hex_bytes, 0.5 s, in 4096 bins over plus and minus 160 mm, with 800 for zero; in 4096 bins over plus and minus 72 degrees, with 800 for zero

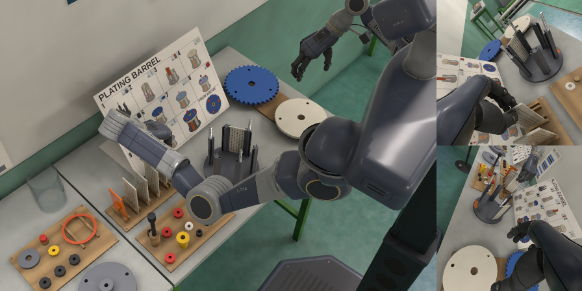R 304 1096 1152, 0 100 0, -91 0 -40, 84, tips 15 -3 124, 24 96 125, 6 96 125, -10 40 66, -21 39 60. L -139 1187 905, 0 100 0, -69 1 -73, 0, tips 15 -39 124, 24 -54 126, 6 -54 125, -10 -40 63, -21 -39 57. Base. Camera 1331, 2 78 62, 100 -2 0

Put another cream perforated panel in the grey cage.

80080080080080080020C800800800800800800800800800800800800800800800A255ED46882A7F869CFFF7F580D7FE8008008008028057F37F57F67C97F27F27D7800800800
